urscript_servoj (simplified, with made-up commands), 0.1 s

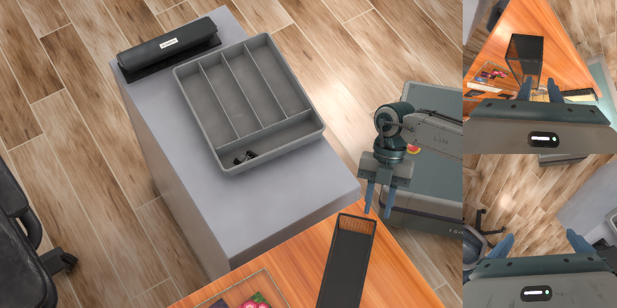R joints 25 0 90 0 -115 0, 600 -239 240, 0 0 -100, 0 100 0, 110. L joints -40 59 118 9 -88 124, 251 596 189, 0 65 -76, -100 1 0, 32. Torso joints 875. Camera 235 1351 1723, 21 -46 -86, -96 -27 -8
right: servoj([0.4430, 0.0000, 1.5706, -0.0013, -2.0121, -0.0004])
right: rq_move(0)
left: servoj([-0.7045, 1.0287, 2.0630, 0.1632, -1.5356, 2.1578])
left: rq_move(181)
set_torso([0.875])

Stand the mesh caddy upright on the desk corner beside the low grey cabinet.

left: servoj([-0.7047, 1.0341, 2.0787, 0.1694, -1.5524, 2.1632])
